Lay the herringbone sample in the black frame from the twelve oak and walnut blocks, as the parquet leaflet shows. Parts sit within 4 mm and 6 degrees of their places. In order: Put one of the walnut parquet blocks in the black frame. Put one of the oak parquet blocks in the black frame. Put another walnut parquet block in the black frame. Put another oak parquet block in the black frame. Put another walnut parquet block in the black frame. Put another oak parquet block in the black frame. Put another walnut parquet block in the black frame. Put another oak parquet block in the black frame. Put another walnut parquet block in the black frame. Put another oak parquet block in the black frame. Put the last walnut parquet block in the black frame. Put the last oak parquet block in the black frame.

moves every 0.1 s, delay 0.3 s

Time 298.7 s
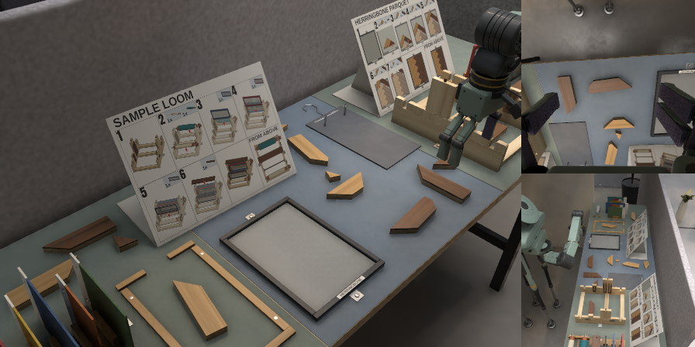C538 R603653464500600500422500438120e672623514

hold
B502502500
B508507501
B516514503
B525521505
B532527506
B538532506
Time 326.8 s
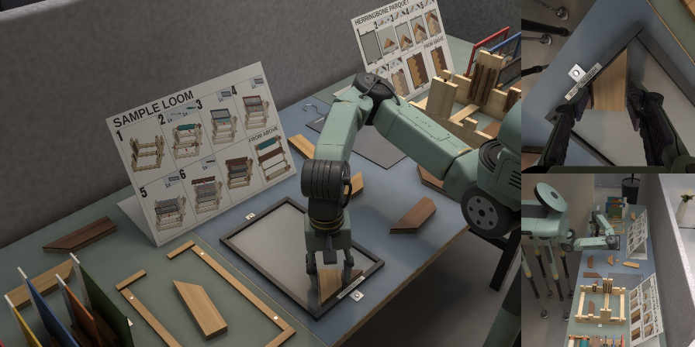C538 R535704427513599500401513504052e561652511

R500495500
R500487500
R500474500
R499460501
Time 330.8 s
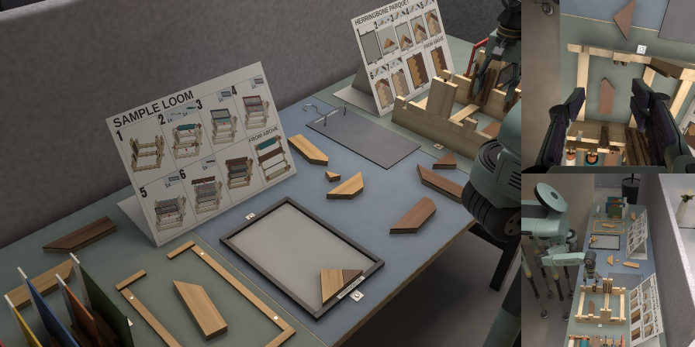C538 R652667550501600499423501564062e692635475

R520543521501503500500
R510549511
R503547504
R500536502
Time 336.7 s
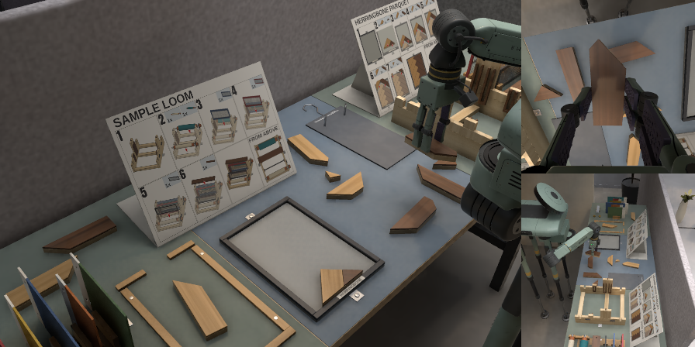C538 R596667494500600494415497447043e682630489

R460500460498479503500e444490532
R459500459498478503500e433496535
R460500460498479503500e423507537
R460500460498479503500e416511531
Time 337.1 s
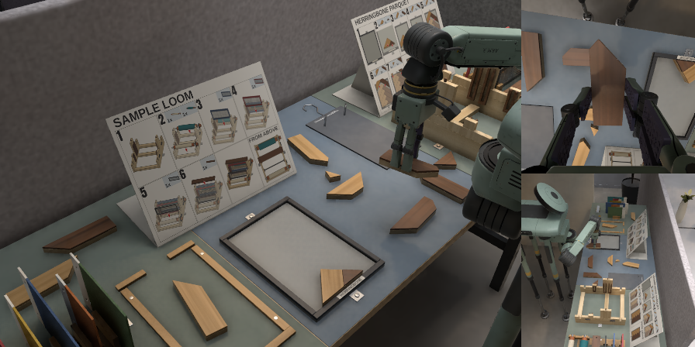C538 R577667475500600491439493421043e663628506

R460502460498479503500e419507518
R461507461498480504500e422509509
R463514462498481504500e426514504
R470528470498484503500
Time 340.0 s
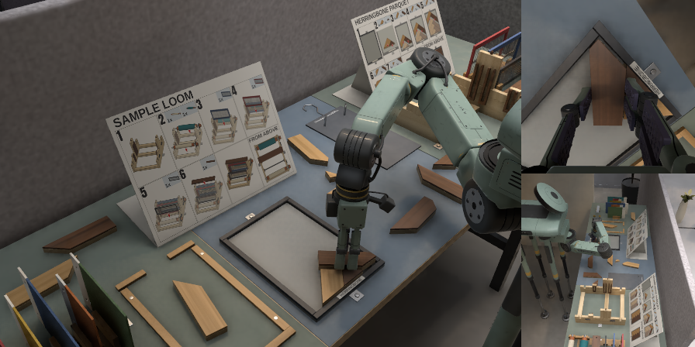C538 R544703441499599487495487401043e594643525

hold
hold
R500500499500500500510
R500500500500500500509
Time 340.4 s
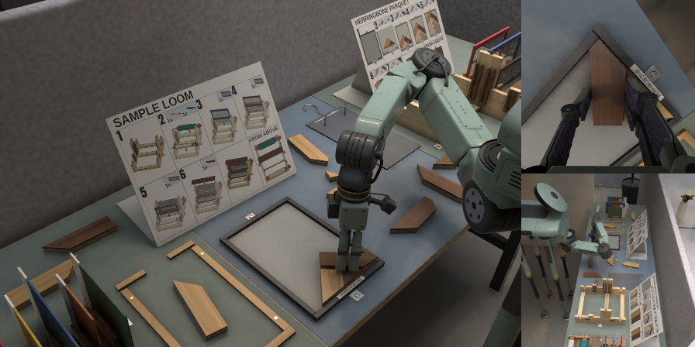C538 R545704441499599487495487401043e595644525

hold
R500500500
R500500498
R500500495
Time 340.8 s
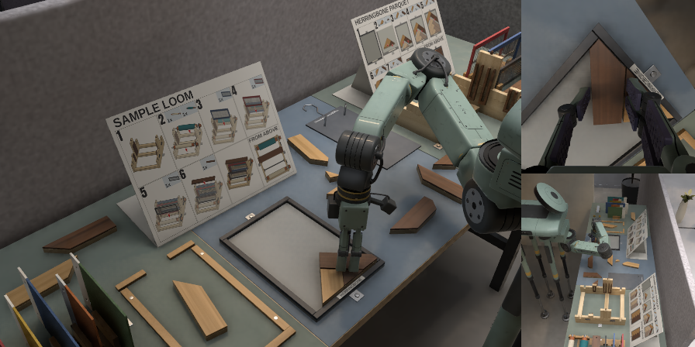C538 R545704441499599487495487401052e595644525

R500500495
hold
R500495500
R500487502
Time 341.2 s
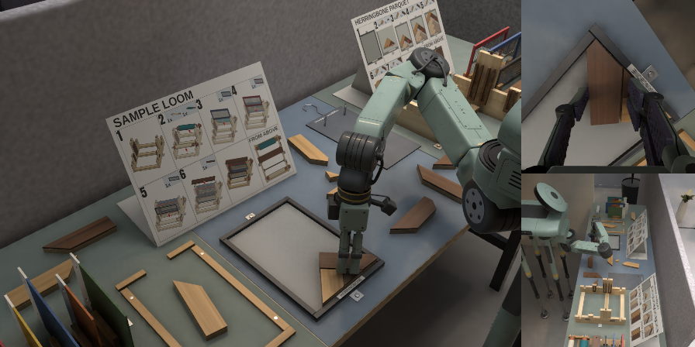C538 R545704439499599487495487401052e594643524

R500477508
R500467518500502499500
R500470530501506499510
R499481544502511498500
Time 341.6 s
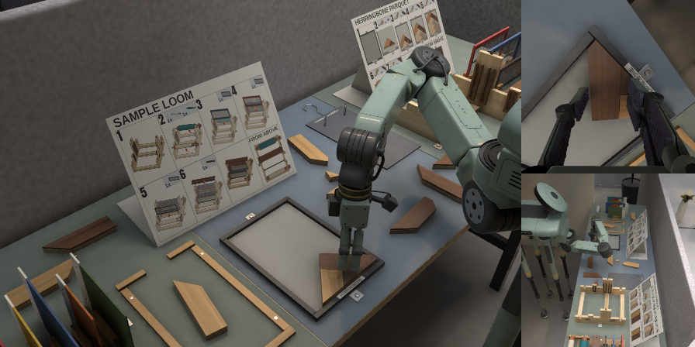C538 R545700440499599487495487401052e594642524

R498493552502513498500e540502505
R498498557502514498500
R499500557502515498500
R499500557503515498500
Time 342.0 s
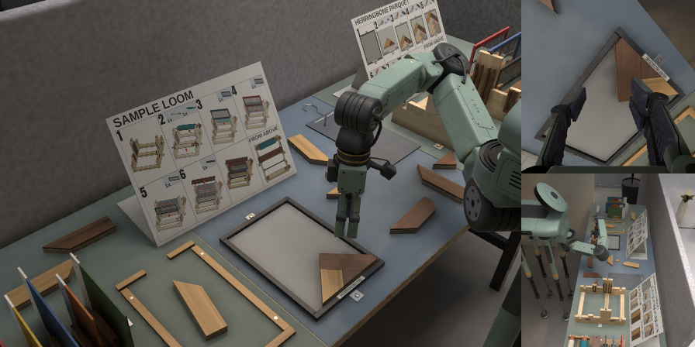C538 R545690455499599488484488402062e605641526

R499501556503515499500
R498501557503515499500
R499500558503515499500
R498500558503515499500e516498497
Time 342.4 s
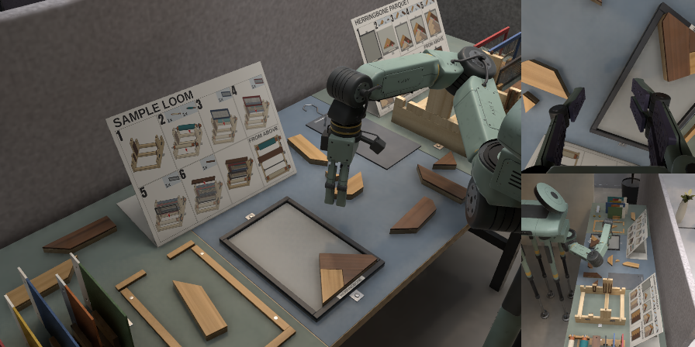C538 R544689479500600491463491407062e621644527

R498501557503515499500e512497497
R499501558503515499500
R497502557503515499500
R493503556503515499500
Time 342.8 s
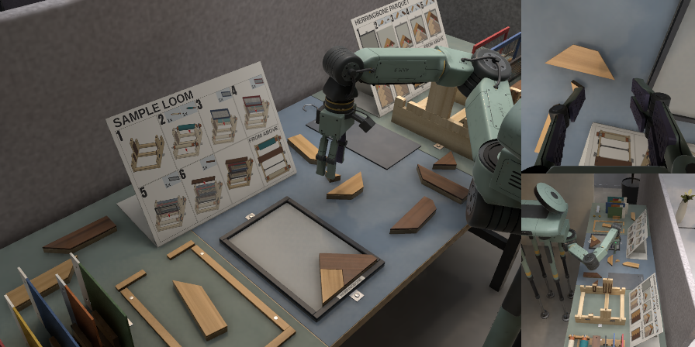C538 R544689504499600494443494418062e630645527

R488506555503516499500
R483510551503516500500
R480511541503514500500
R481511532503512500500
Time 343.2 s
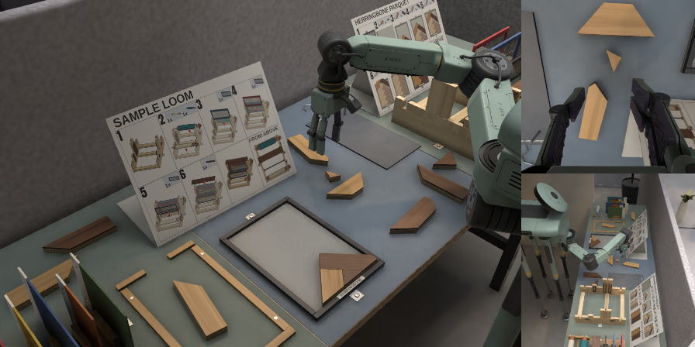C538 R541690528500600496426497432062e631645526

R486508518503507500500
R492504509502503500500
R496501503
hold
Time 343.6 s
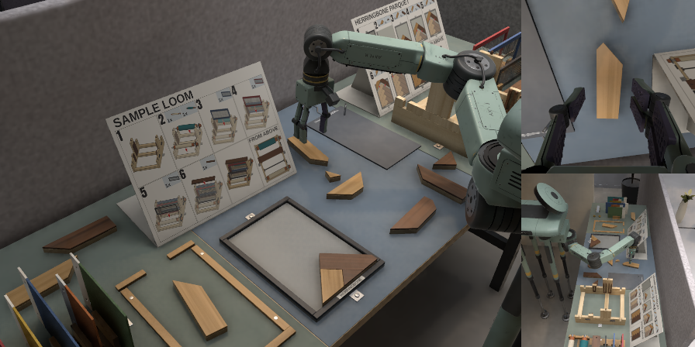C538 R535694543500600498415499447062e623647528

hold
hold
hold
hold
R500508500
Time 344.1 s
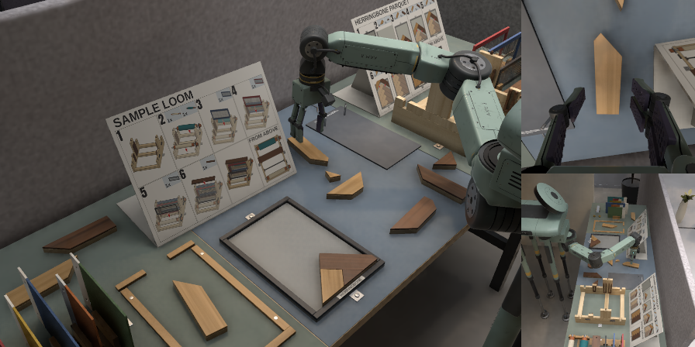C538 R533695545500600500414500449062e620647528

R500515500
R500520500500501500500
R500521500
R500518500
R500513500
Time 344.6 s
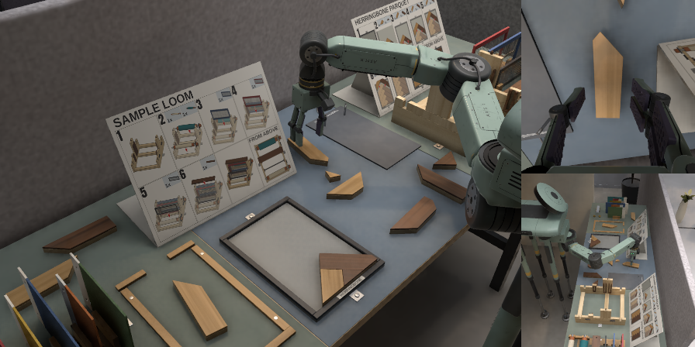C538 R533699545500600500414500449062e621648528

R500508500
hold
hold
R500499500500500500471
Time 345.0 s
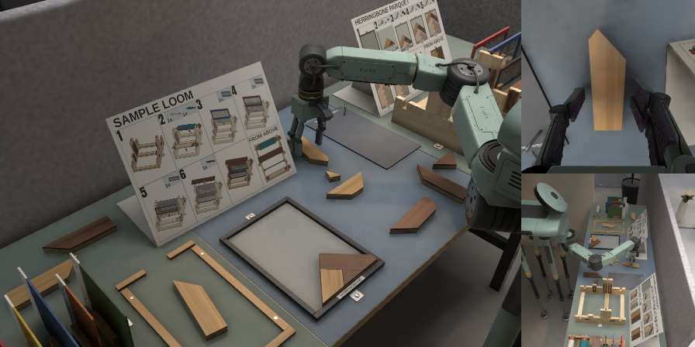C538 R533706545500600500414500450062e621652529

hold
hold
hold
hold
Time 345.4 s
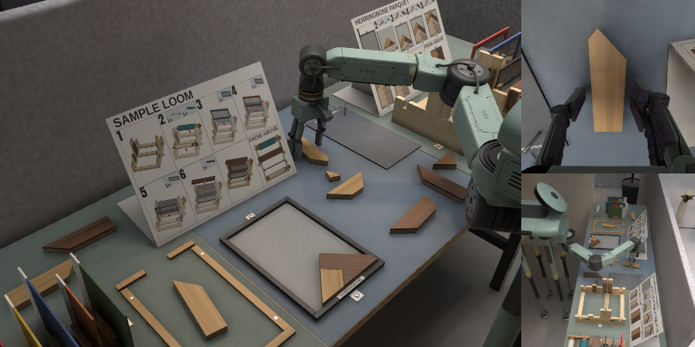C538 R533707545500600500414500450061e621652529

hold
hold
hold
hold
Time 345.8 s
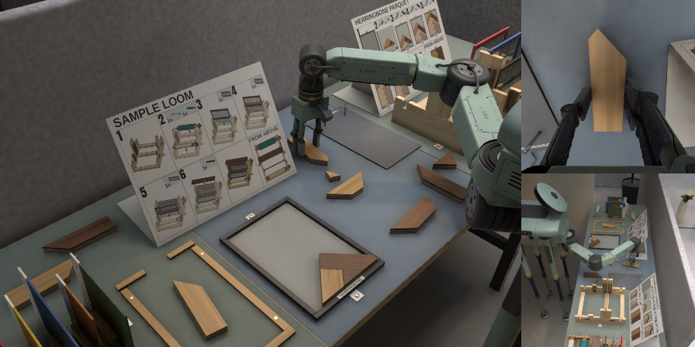C538 R533707545500600500414500450044e621652529

hold
R500492500
R500482500
R502468497
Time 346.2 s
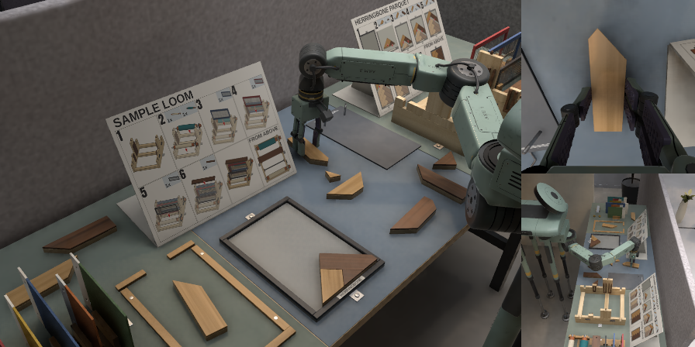C538 R533707545500600500414500450043e621652529

R505461494500501500500
R513467486500503499500
R519481476500505499500
R517492463500506499500
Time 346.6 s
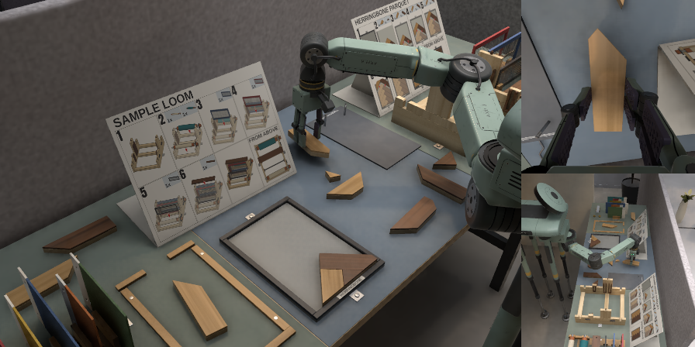C538 R533699545500600500414500450043e621649528

R511498454499507498500
R503500449499507497500
R496501446499508498500
R492500445499507498500e485485497
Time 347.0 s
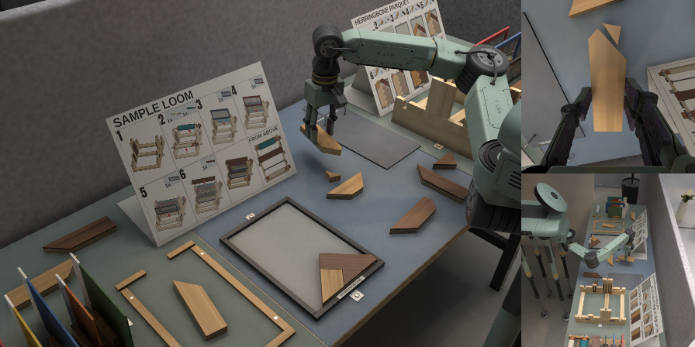C538 R540689532501600501410501456043e628643526

R490500445499507498500
R490500445500507498500
R490501444500507498500e472496500
R490500446499507499500e468505502
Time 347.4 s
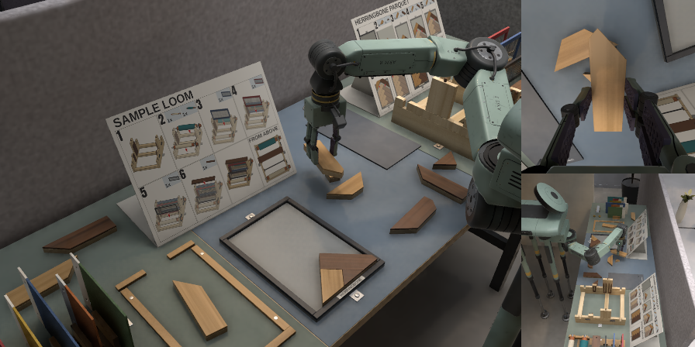C538 R538689510504600501406504466043e625638525

R489500446499507499500
R490500446500507498500e461498496
R490500447500507498500e458502495
R490500447500507499500e458498491
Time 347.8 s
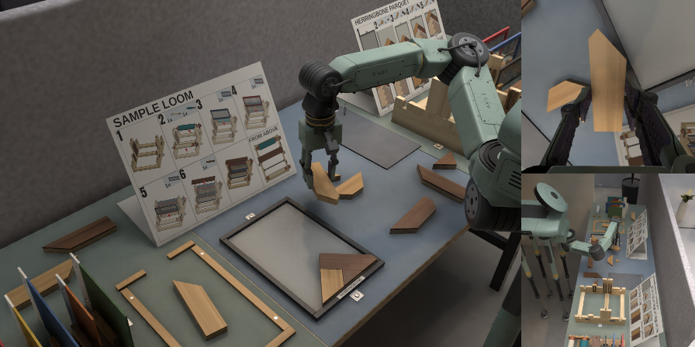C538 R534690486507600500403507477043e614635524

R490500446500508499500e455499488
R490502447500507499500e453505487
R490506447500507498500e452504483
R490510449500508498500e451511481
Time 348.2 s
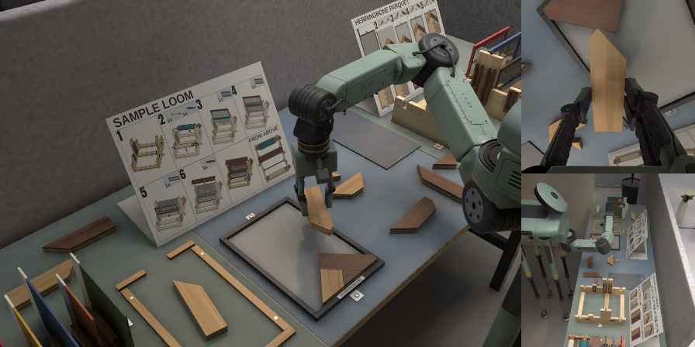C538 R530690466509600500401509486043e596633521

R491514453500507499500e457512481
R493516462500506499500
R496514474500505500500
R498508487
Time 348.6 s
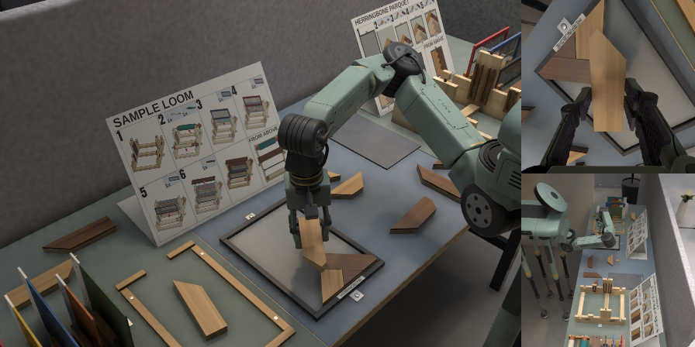C538 R526693441512599500401512499043e575636514

R499503495499501500500
R499501499
hold
hold
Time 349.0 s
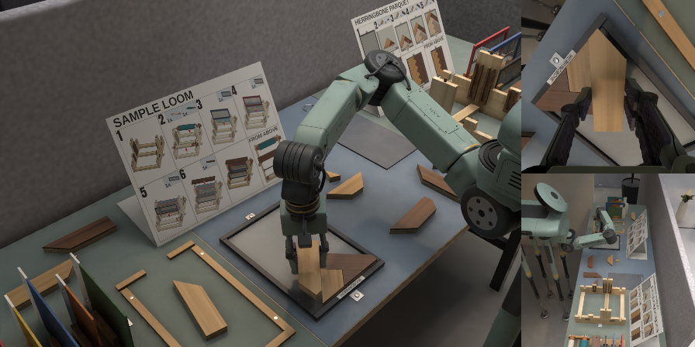C538 R524698431513599500401513504043e564637508

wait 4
R500504501
R500508501
R500510500
R500509499
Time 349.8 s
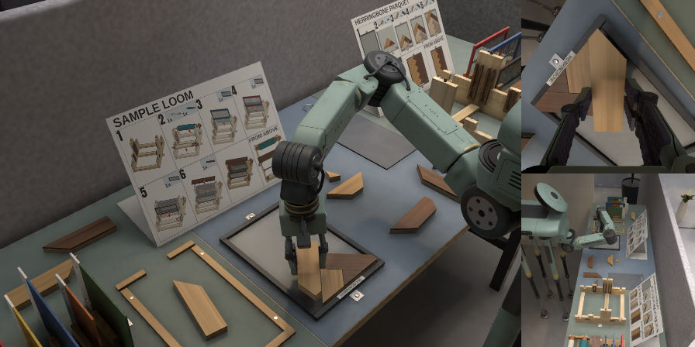C538 R524698431513599499401513504043e564638508

R501508499
R501506498
R501504498
R501503498
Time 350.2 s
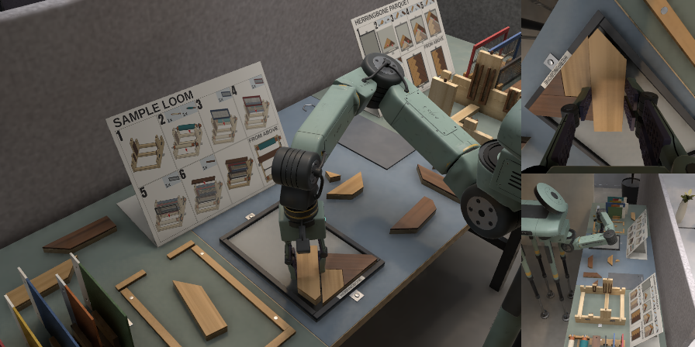C538 R524702431513599499401513504043e564639508

R501502498
R500501498
R500500498
hold
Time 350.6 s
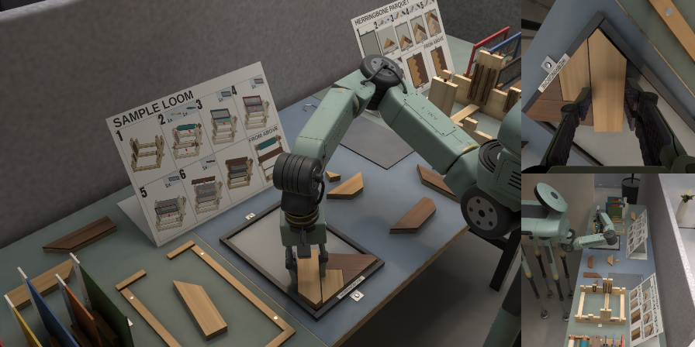C538 R524704430513599499401513504043e563640508

hold
R500500500500500500510
R500500500500500500509
hold
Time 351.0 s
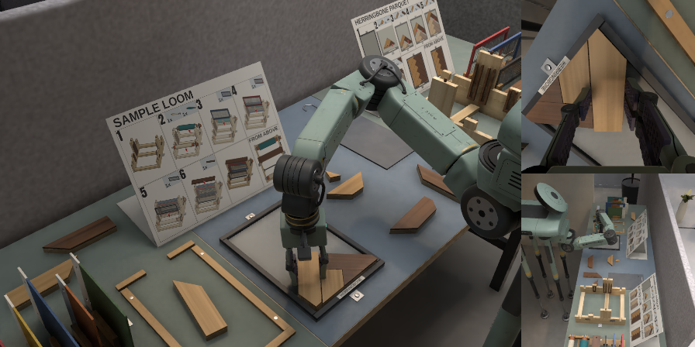C538 R524704429513599499401513505043e563640508

hold
hold
R503500500
R506500500
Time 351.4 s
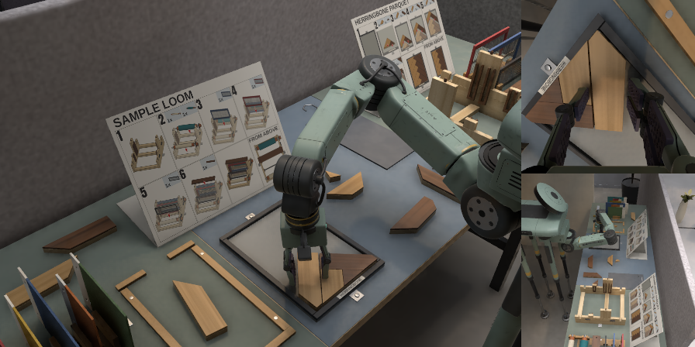C538 R524704429513599499401513505052e562640508

hold
R501498500
R499491501
R498482502500502500500
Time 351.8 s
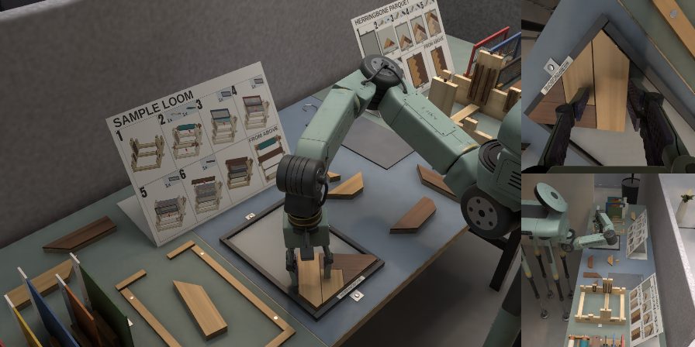C538 R526704429513599499401513505052e563640508

R495472508501511500500e507490501
R492468514503523500510e509494505
R492475519504534501500e514491506
R492487522505541501500e514495507
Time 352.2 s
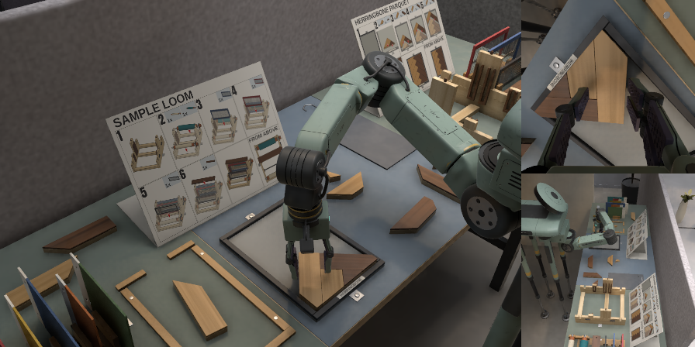C538 R525699430513599499401513508052e564638508

R493495523506544501500e514498508
R493499523505544501500e514496507
R493500523505544501500e512501508
R493500523505546501500e513498507
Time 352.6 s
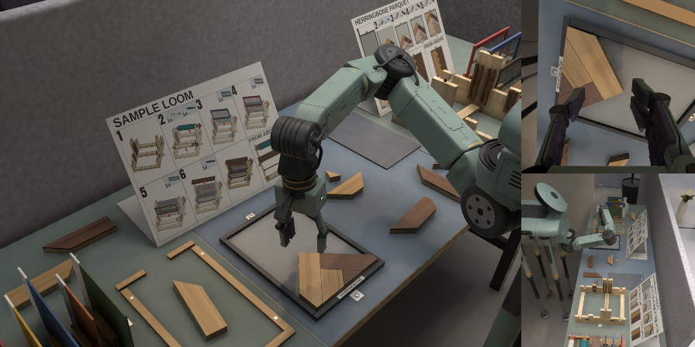C538 R522690437511599499414510550062e569635510

R494500522504545501500e512502507
R494499522504545501500e512501507
R494500522504544501500e513495504
R493501523504545501500e512500506
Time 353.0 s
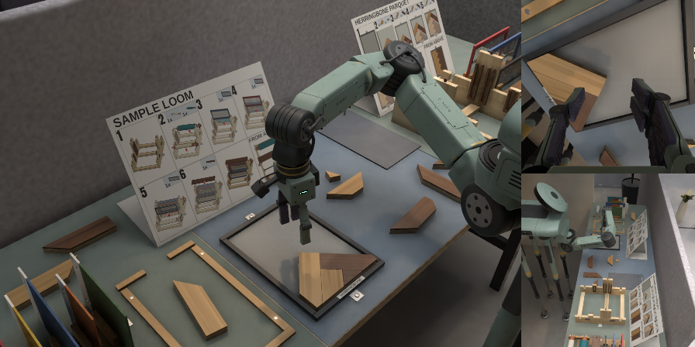C538 R519690449509600499472503596062e575635514

R494500522504544501500e511502506
R494500522503545501500e510504506
R494500522503545501500e509503505
R493500522503544502500e510497503
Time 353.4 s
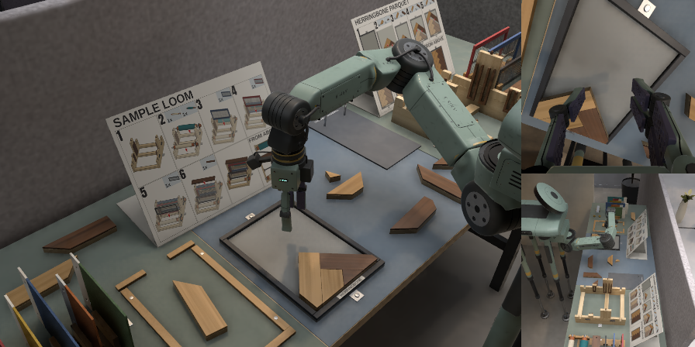C538 R516690458507600499537498593062e580635516

R493500523503545502500e509502504
R494500522502544501500e507504504
R494500522502544501500e509496502
R494500523502546501500e508497502
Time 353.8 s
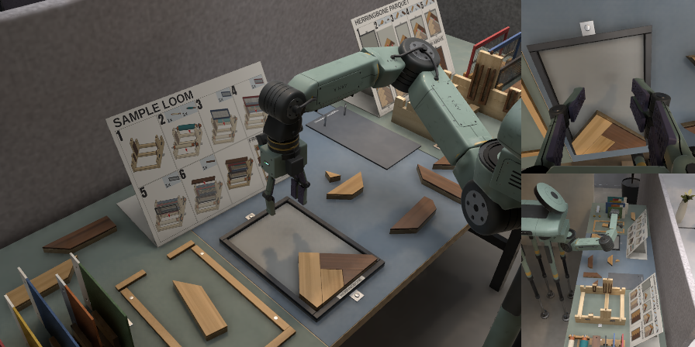C538 R513690468504600499587496549062e585635519

R494500522502545502500e507504504
R494500521501544502500e507501502
R494500521501543501500
R494500520501539501500
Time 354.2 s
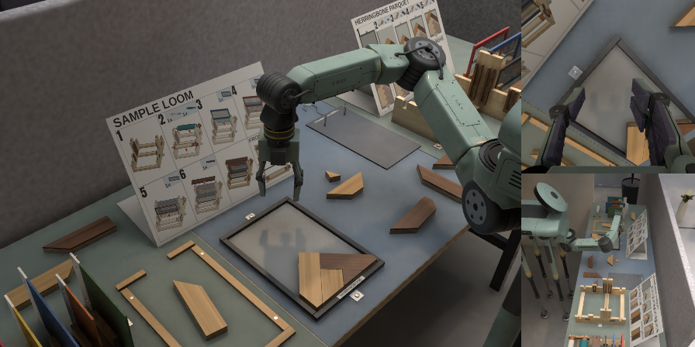C538 R511690478503600499599497484062e588635520

R496500515501529501500
R498500509500518501500
R499500504500509501500
hold
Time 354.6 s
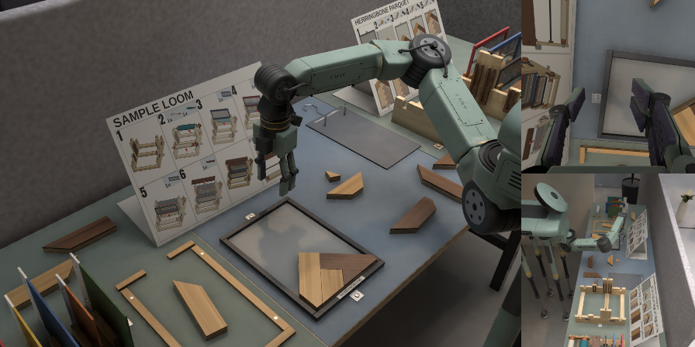C538 R508690486500600500572500431062e591633520

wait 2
B500501500
B501504500
B501509500
B501513500
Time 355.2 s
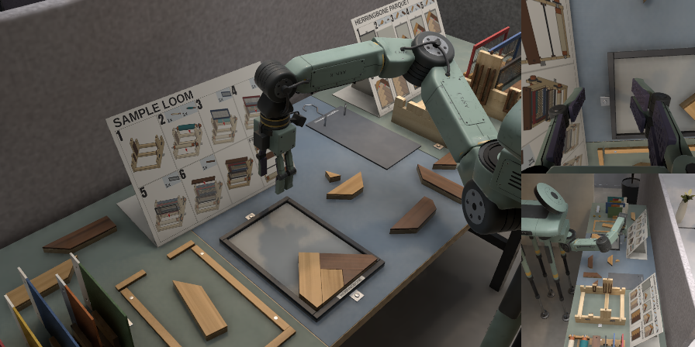C538 R508690488500600500563500423062e593632520

B501517500
B501522500
B501526500
B501529500
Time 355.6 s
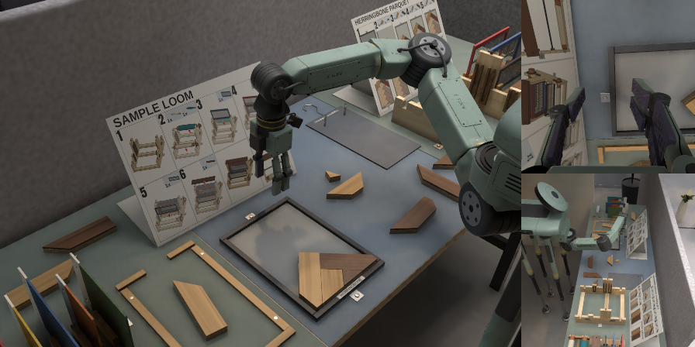C538 R505690486500600500563500423062e590632518

B502532500
B502535500
B502538500
B502540500
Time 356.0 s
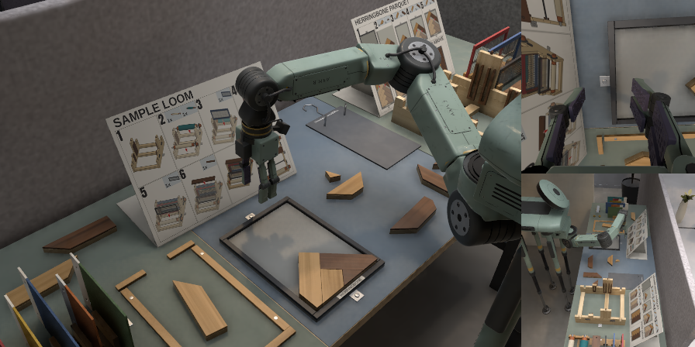C538 R498690480500600500563500423062e582632511

B503542500
B503543500
B502544500
B502543500
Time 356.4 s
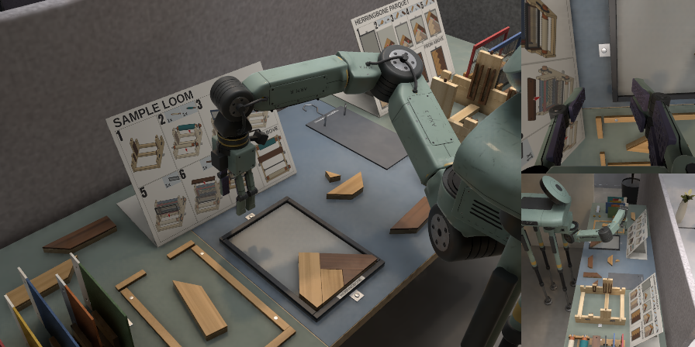C538 R485690469500600500563500423062e569632501

B502543500
B503544500
B503543500
B502541500
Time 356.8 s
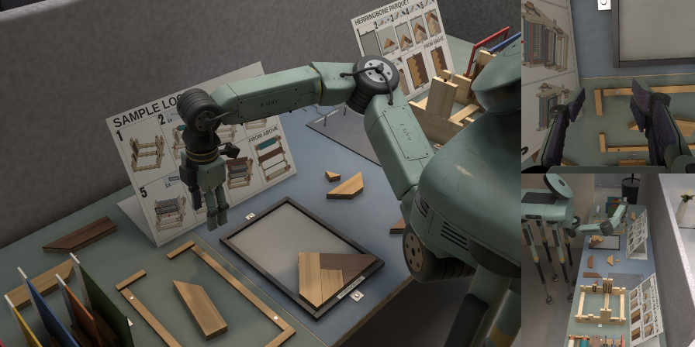C538 R472690458500600500563500423062e555632489

B502539500
B502537500
B502535500
B502531500
